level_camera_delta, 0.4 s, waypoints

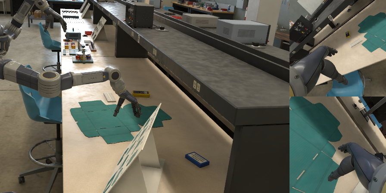R -52 644 1538, -10 99 -9, 87 13 47, 96, tips 15 -12 123, 21 106 124, 4 106 125, -13 107 122, -28 104 102. L -536 327 2057, 0 100 0, -94 0 -33, 96, tips 15 12 123, 21 -106 124, 4 -106 125, -13 -107 122, -28 -104 102. Base. Camera 1623, 2 33 94, 100 -7 0

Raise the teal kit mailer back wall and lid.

R498517475502506504500i500500500r500500500 L500500500 B500500500
